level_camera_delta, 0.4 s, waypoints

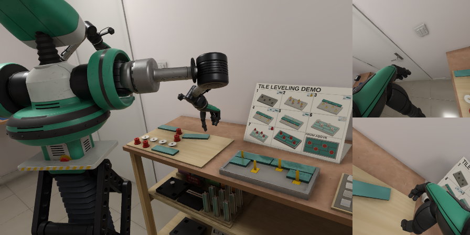R 108 454 1115, 2 100 2, 71 -3 70, 56, tips 15 11 124, 24 83 125, 6 83 125, -10 40 67, -21 39 60. L -380 118 1343, 0 100 0, -18 0 -98, 96, tips 15 12 123, 21 -106 124, 4 -106 125, -13 -107 122, -28 -104 102. Base. Camera 1412, -4 33 94, 99 13 0

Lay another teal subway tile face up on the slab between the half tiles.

R432514598500456501501t500500500i500500500m500500500r500500500l500500500 L500500500 B500500500
